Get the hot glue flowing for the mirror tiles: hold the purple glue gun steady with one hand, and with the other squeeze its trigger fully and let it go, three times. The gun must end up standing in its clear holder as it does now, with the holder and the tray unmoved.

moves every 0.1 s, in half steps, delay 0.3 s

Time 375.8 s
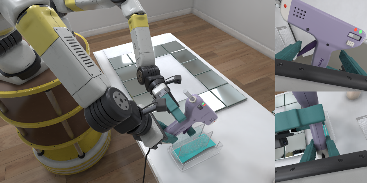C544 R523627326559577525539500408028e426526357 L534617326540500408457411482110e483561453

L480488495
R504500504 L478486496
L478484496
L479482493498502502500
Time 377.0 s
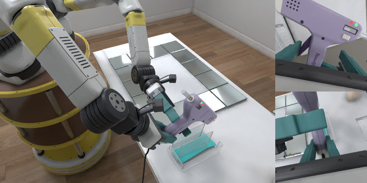C544 R522626326560576525539500408028e425525357 L530614324540500408456412481110e482558451

hold
hold
hold
hold
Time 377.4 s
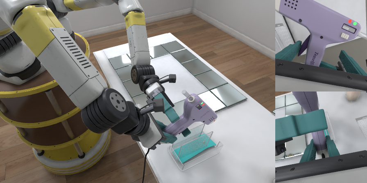C544 R522627326560576525539499408028e425525357 L529614323540500408457412482110e482557451

hold
hold
hold
L492488501
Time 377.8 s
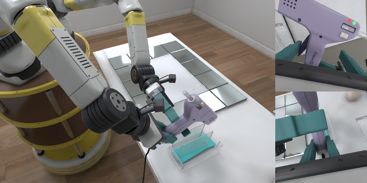C544 R523627326560576525539499408028e425525357 L529613323540500408457412482110e482557451

L490486499
L490488499
hold
L492490501
